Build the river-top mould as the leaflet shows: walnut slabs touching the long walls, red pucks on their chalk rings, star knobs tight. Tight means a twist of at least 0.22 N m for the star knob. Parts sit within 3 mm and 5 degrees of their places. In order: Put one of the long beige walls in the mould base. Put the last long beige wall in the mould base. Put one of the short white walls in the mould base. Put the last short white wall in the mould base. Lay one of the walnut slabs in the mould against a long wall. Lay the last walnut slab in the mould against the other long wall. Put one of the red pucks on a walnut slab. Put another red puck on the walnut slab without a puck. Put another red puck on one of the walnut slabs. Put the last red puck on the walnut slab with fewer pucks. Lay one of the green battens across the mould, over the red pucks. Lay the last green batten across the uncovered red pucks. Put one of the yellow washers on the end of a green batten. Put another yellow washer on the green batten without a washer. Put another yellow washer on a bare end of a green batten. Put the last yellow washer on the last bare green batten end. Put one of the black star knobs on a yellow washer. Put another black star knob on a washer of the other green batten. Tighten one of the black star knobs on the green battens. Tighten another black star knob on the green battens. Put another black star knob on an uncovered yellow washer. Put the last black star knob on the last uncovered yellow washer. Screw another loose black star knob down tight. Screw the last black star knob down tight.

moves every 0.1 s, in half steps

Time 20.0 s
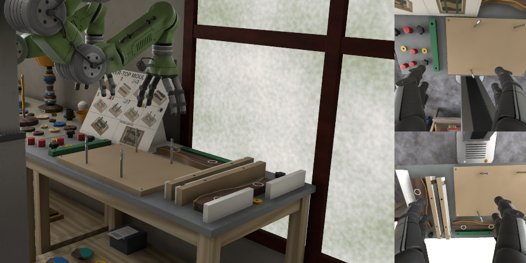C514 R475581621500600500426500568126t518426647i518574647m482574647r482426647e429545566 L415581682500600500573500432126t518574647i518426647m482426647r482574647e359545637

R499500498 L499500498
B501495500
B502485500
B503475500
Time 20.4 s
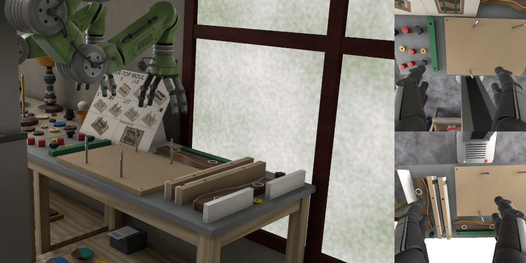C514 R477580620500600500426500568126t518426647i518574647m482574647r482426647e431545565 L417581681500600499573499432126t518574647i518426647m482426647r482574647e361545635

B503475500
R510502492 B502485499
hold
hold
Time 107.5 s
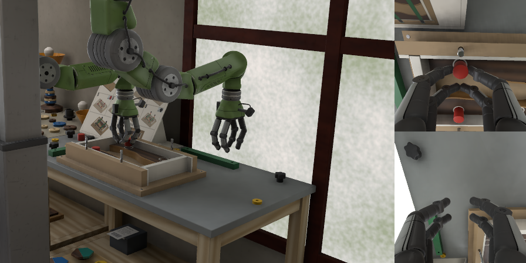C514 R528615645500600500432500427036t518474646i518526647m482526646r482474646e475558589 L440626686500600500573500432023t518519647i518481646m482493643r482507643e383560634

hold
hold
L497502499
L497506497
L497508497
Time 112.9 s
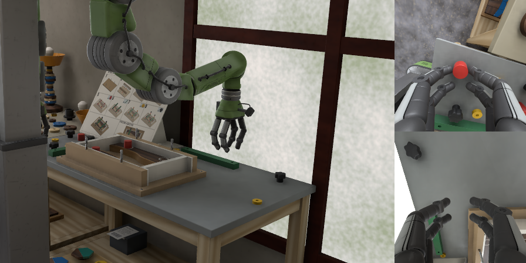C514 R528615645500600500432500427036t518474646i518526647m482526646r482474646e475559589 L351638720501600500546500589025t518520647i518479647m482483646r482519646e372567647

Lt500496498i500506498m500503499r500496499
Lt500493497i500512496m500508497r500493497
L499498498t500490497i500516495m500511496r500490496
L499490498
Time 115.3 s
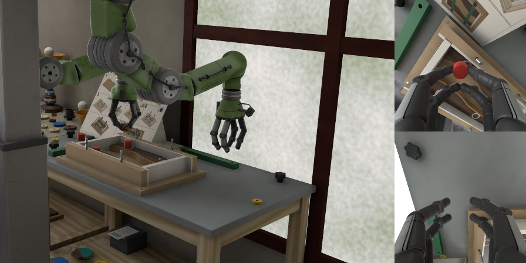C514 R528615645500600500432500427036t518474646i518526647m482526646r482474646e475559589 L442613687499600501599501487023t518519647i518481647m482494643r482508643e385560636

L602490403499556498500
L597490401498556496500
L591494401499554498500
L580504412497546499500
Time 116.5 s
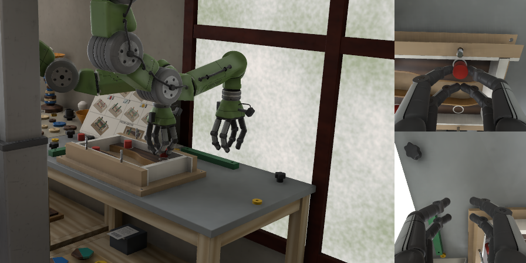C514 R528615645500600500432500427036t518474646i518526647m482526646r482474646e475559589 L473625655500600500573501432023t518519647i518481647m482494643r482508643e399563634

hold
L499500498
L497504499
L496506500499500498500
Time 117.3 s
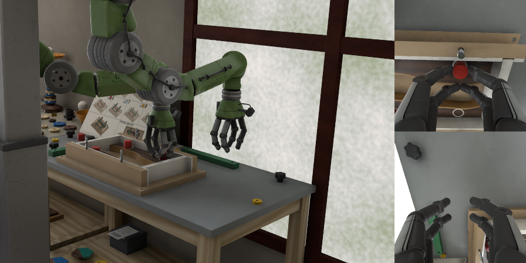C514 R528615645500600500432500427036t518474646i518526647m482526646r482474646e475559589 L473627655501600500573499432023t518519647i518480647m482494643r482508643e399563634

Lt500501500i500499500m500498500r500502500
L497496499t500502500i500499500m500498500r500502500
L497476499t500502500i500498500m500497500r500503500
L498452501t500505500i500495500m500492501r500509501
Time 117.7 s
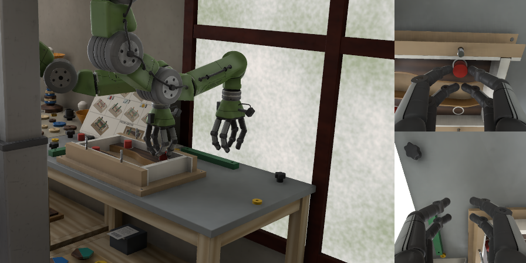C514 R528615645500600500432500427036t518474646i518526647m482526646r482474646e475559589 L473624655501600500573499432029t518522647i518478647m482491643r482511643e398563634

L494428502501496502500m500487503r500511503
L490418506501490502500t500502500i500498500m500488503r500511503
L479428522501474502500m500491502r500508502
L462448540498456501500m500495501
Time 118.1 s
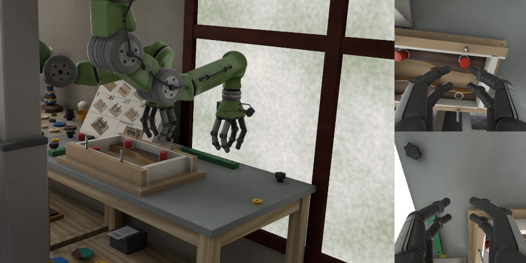C514 R528615645500600500432500427036t518474646i518526647m482526646r482474646e475559589 L470610658500600500581500442035t518525647i518474647m482478646r482523646e398559635

L443472561498432501500m500497501
L430488577499414503500
L419498591501400502500
L415500597501392502500m500499500
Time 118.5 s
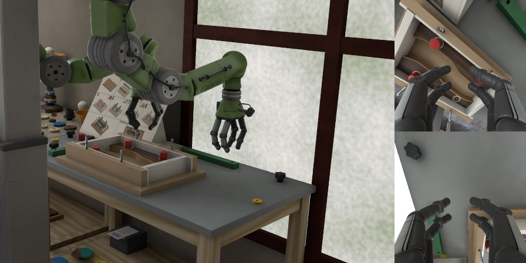C514 R528615645500600500432500427036t518474646i518526647m482526646r482474646e475559589 L456607675501600499600499500035t518525647i518474647m482476647r482524646e392560636

L410502596501388502500
L411500598501388502500r500501501
L409500599501388502500
L410500601501388502500
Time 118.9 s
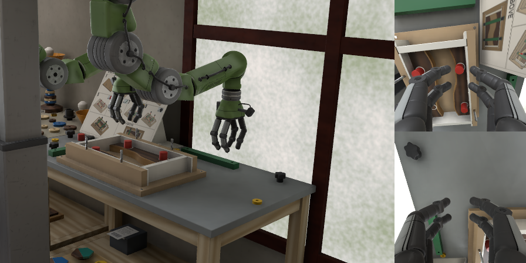C514 R528615645500600500432500427036t518474646i518526647m482526646r482474646e475559589 L438607695501600499570500571035t518525647i518474647m482475647r482525647e387562639

L409500599501386502500
L411500598501388502500
L411500598501388502500
L410500601501388502500
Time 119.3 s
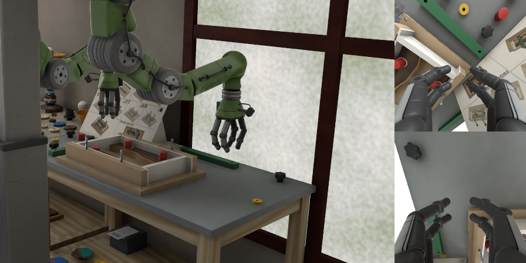C514 R528615645500600500432500427036t518474646i518526647m482526646r482474646e475559589 L420607715501600499498501600035t518525647i518474647m482475647r482525647e387563647

L410500601501386502500
L410500601501386502500
L411508598501388502500
L414520595501392502500
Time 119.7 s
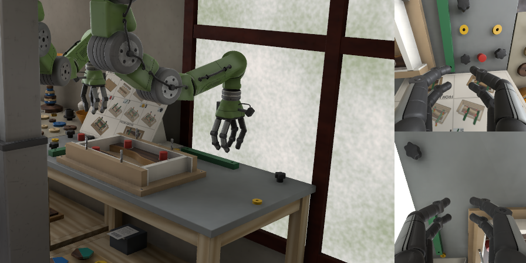C514 R528615645500600500432500427036t518474646i518526647m482526646r482474646e475560589 L402609735501600499427502569035t518525647i518474647m482475647r482525647e385563661

L426542581501406502500
L439562567501422502500
L458580546503446501500
L475586528503468501500
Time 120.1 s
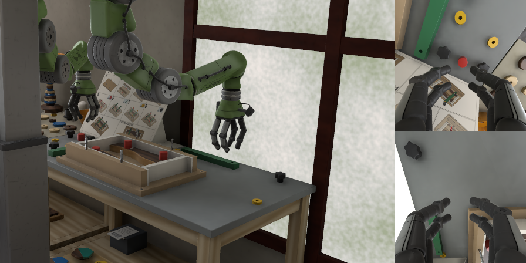C514 R528615645500600500432500427036t518474646i518526647m482526646r482474646e475560589 L391623748501600499403501526035t518525647i518474647m482475647r482525647e382563671

L489572511503484501500
L497550503
L502526499
hold
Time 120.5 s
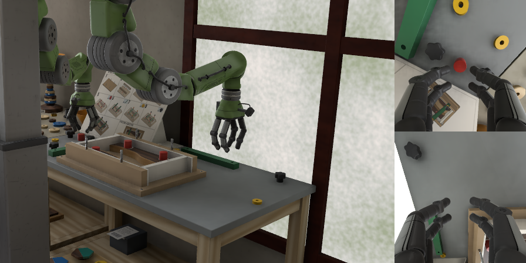C514 R528615645500600500432500427036t518474646i518526647m482526646r482474646e475560589 L390632749500600499402501522035t518525647i518474647m482475647r482525647e382564673

hold
hold
L498504496
L498512496
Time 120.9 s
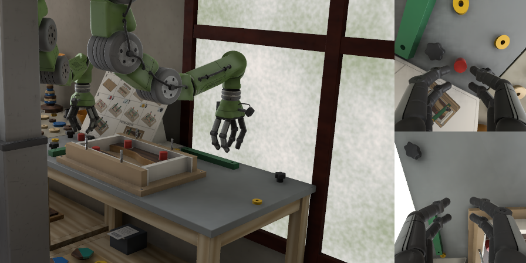C514 R528615645500600500432500427036t518474646i518526647m482526646r482474646e475559589 L390633749501600500402501522035t518525647i518474647m482475647r482525647e382564673

L500518496
L500520496503500501500
L500518496
L500512496t500496500i500504500m500503500r500496500
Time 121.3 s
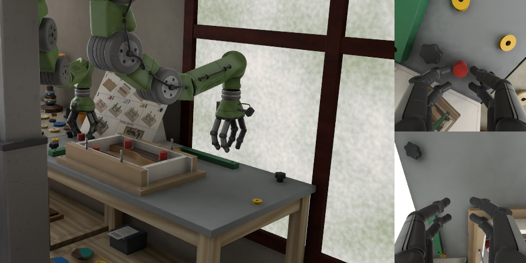C514 R528615645500600500432500427036t518474646i518526647m482526646r482474646e475560589 L390637749500600501402500522035t518525647i518475647m482475647r482525647e382565672

L499506498t500494500i500506500m500505500r500494500
L499504498t500494500i500506500m500505500r500494500
Lt500494500i500506500m500505500r500494500
Lt500499499i500501499m500505500r500495499
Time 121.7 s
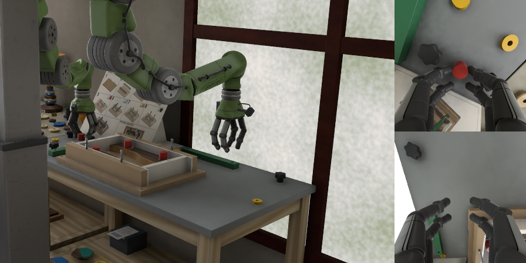C514 R528615645500600500432500427036t518474646i518526647m482526646r482474646e475559589 L390638749500600501402500522025t518519648i518479647m482481647r482518647e382565672

Lt500497499i500503499m500501500r500498499
Lt500494498i500508497m500505498r500494498
Lt500490497i500513496m500509496r500490496
L499490498t500489496i500516495m500511496r500488496
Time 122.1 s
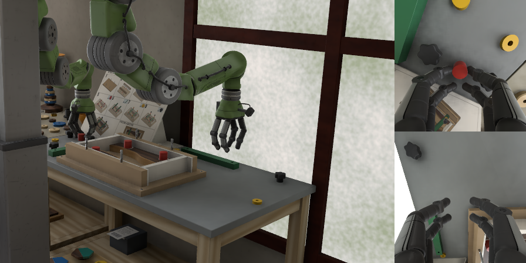C514 R528615645500600500432500427036t518474646i518526647m482526646r482474646e475559589 L390638749500600501402500522023t518518647i518480647m482488644r482510644e382565672

L499480498r500492497
L501466497
L503454492
L508434484500502500500r500499499
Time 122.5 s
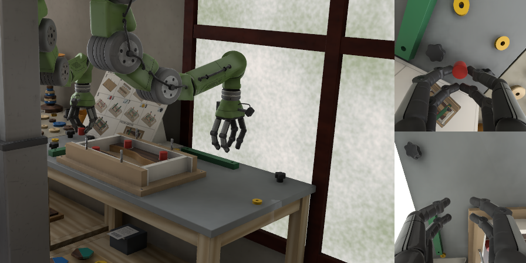C514 R528615645500600500432500427036t518474646i518526647m482526646r482474646e475559589 L391630748500600501402500522023t518518647i518480647m482492643r482506643e382565671

L515422470498504501500
L528424449498506501500
L541438426498510501500
L555460403498512501500
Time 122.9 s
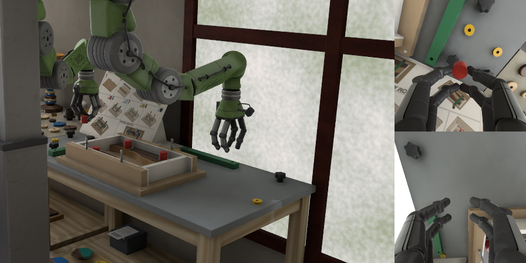C514 R528615645500600500432500427036t518474646i518526647m482526646r482474646e475559589 L397617737500600501404499527023t518518647i518480647m482492643r482506642e383567663

L565480386497514499500
L570494377497516499500
L571498375498518501500
L569500375498518501500
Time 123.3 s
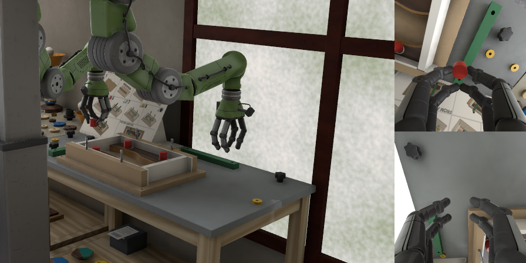C514 R528615645500600500432500427036t518474646i518526647m482526646r482474646e475559589 L411615713499600501407499538023t518518647i518480647m482492643r482506642e383571645

L571502375497516499500
L571502375497516499500
L571502375497518499500
L571502375497518499500
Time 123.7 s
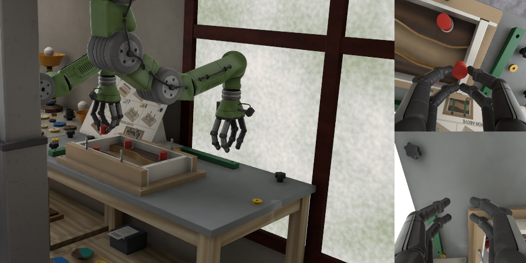C514 R528615645500600500432500427036t518474646i518526647m482526646r482474646e475559589 L426615688499600501413499549023t518518647i518480647m482492643r482506642e379572631

L571502375497516499500e474498470
L571502375497516499500
L571502375499516498500
L571502375497518499500
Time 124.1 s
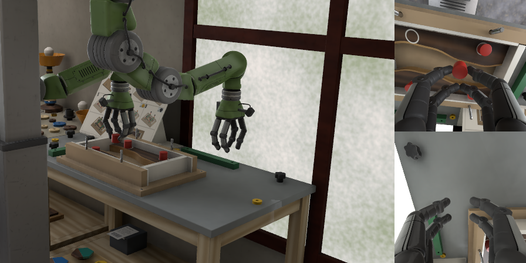C514 R528615645500600500432500427036t518474646i518526647m482526646r482474646e475559589 L440615663499600502419498558023t518518647i518480647m482492643r482506642e375572627

L568500378497516499500
L561502387497514499500
L554508401497514499500
L541526426497510499500
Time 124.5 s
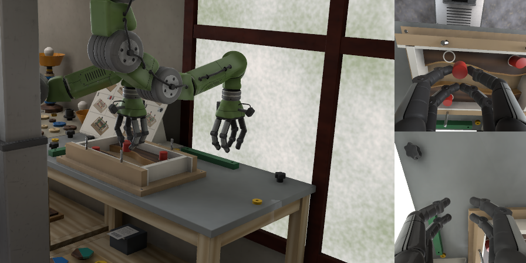C514 R528615645500600500432500427036t518474646i518526647m482526646r482474646e475559589 L453616641499600501425499566023t518518647i518480647m482492643r482506642e379573629

L530540448497506499500
L515546470497504499500
L505540487
L500524496
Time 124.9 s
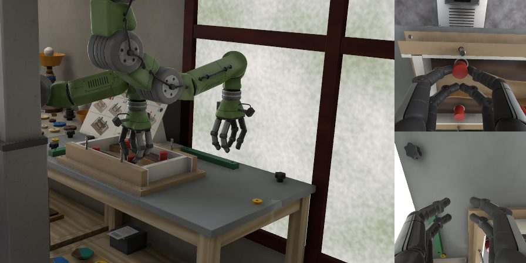C514 R528615645500600500432500427036t518474646i518526647m482526646r482474646e475559589 L456625636499600500427499568023t518518647i518480647m482492643r482506642e381575629

hold
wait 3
L497500499
L496500502
hold
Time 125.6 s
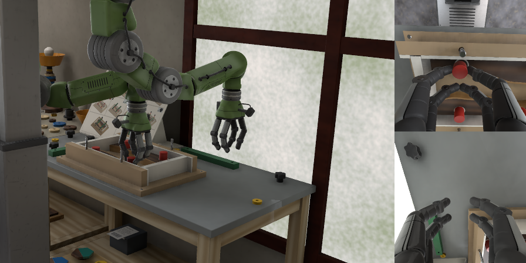C514 R528615645500600500432500427036t518474646i518526647m482526646r482474646e475559589 L456625636499600500427500568023t518518647i518480647m482492643r482506642e380575629

hold
hold
L497504499501500497500
L496508502
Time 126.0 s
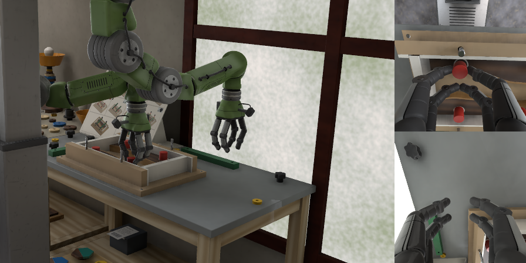C514 R528615645500600500432500427036t518474646i518526647m482526646r482474646e475559589 L455626636500600500427500568023t518518647i518480647m482492643r482506642e380575629

L496508500
L498506501t500492497i500512496m500501499
Lt500497499i500504499m500501500r500499500
Lt500501500i500499500m500499500r500501500
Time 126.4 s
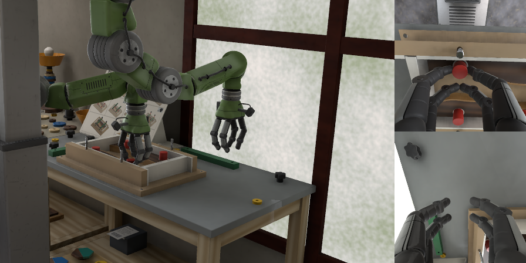C514 R528615645500600500432500427036t518474646i518526647m482526646r482474646e475559589 L455627637500600500427500568024t518519647i518479647m482492643r482506643e379576628

Lt500501500i500499500r500502500
L497496499t500502500i500498500m500498500r500502500
L497480499t500502500i500498500m500497500r500503500
L497460499t500505499i500495499m500491501r500509501
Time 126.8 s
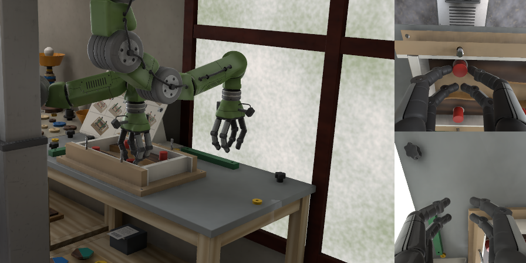C514 R528615645500600500432500427036t518474646i518526647m482526646r482474646e475559589 L455625637501600500427500568029t518522647i518477647m482489643r482509643e379575628

L496452502t500504500i500496500m500488503r500513503
L492456506t500501500i500501500m500491503r500510503
L478472520t500502500i500499500m500491502r500510502
L464488537m500494501r500507501
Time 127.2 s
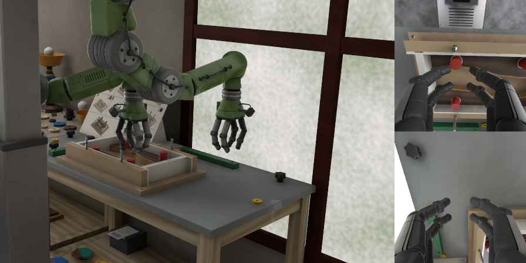C514 R528615645500600500432500427036t518474646i518526647m482526646r482474646e475559589 L453617640501600500427500568035t518525647i518474647m482477646r482522646e379574628

L444498558m500495501r500505501
L429500573
L416500585501502502500
L411500594r500501500
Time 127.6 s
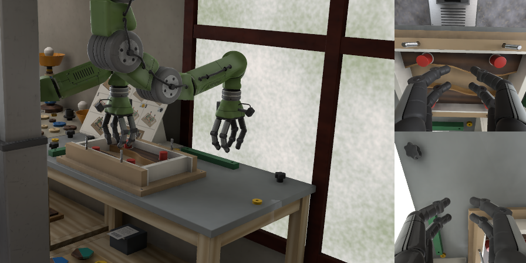C514 R528615645500600500432500427036t518474646i518526647m482526646r482474646e475559589 L438617655501600499427501568037t518526647i518473647m482474647r482526646e370573626

L410500596
L410500594
L410500594
L409500597
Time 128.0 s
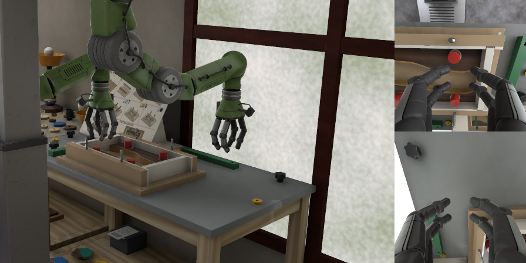C514 R528615645500600500432500427036t518474646i518526647m482526646r482474646e475559589 L420617675501600499427501569037t518526647i518473647m482474647r482526646e368572620

L409500597
L409498597503502501500
L411498594
L416502590
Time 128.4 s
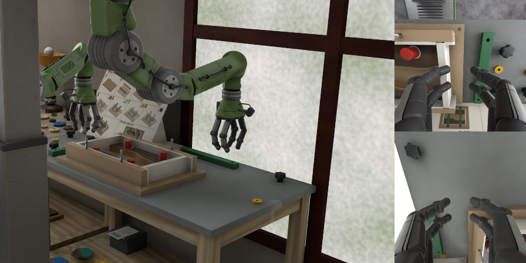C514 R528615645500600500432500427036t518474646i518526647m482526646r482474646e475559589 L402617694501600499428501569037t518526647i518473647m482474647r482526646e375571622

L428512576
L444528558
L465550536
L483564520
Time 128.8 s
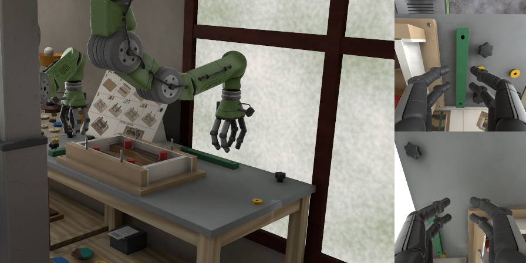C514 R528615645500600500432500427036t518474646i518526647m482526646r482474646e475559589 L392625705501600499428501569037t518526647i518473647m482474647r482526646e377572630

L492560508
L498546501
L499524498
L501508497
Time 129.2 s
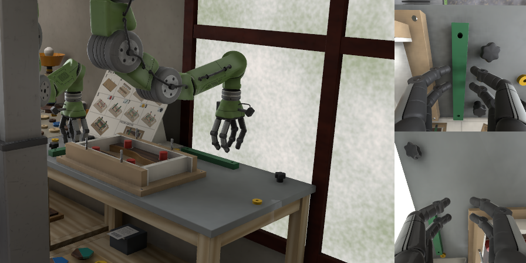C514 R528615645500600500432500427036t518474646i518526647m482526646r482474646e475559589 L391633706500600500428500569037t518526647i518473647m482474647r482526646e377574630

hold
hold
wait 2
L499506498
L499512498
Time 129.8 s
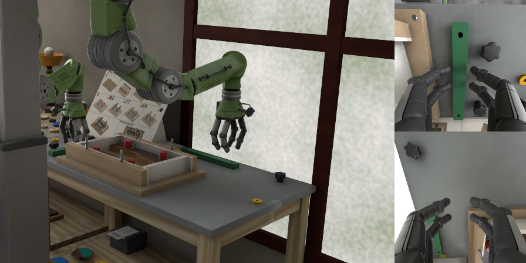C514 R528615645500600500432500427036t518474646i518526647m482526646r482474646e475559589 L392633706500600500428500569037t518526647i518473647m482474647r482526646e377574630

L498518496
L498520496
L499520498
L499514498t500497500i500503500m500503500r500498500
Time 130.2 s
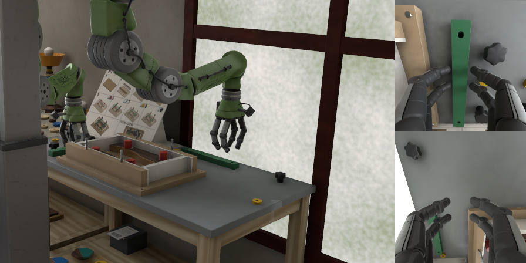C514 R528615645500600500432500427036t518474646i518526647m482526646r482474646e475559589 L392638705500600500428500569037t518526647i518473647m482474647r482526646e377575629

L499508498501500502500t500492500i500508500m500505500r500492500
L499504498t500495500i500510500m500505500r500490500
Lt500495500i500505500m500505500r500495500
Lt500498499i500503499m500503499r500499499
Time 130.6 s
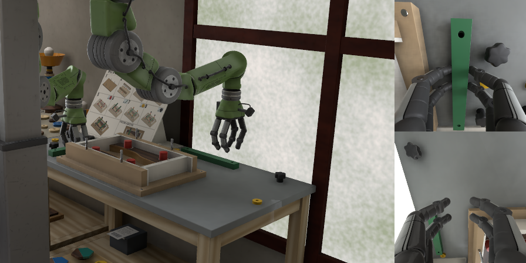C514 R528615645500600500432500427036t518474646i518526647m482526646r482474646e475559589 L392639705500600500428499569027t518521647i518478647m482478647r482521647e377575629

Lt500495498i500508497m500508497r500494497
Lt500491497i500513495m500512496r500488496
L500496500t500490497i500514495m500513496r500486496
L499484498
L502468495
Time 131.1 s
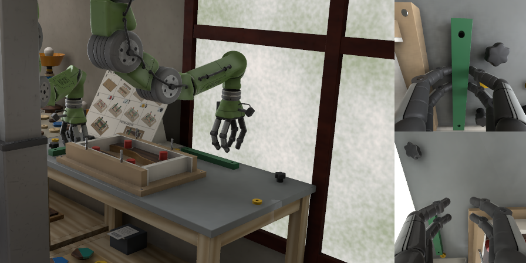C514 R528615645500600500432500427036t518474646i518526647m482526646r482474646e475559589 L392638705500600500428499569025t518520646i518479646m482479646r482520646e377575629

L508448488m500513496
L519434479
L538428462
L557432444
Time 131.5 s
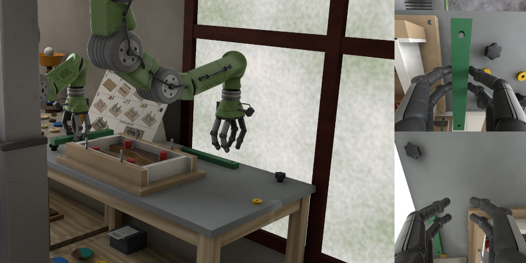C514 R528615645500600500432500427036t518474646i518526647m482526646r482474646e475559589 L396626701500600501428499569025t518520646i518479646m482479646r482520646e376573627

L571436427
L581442418499498498500
L582446416
L579448419
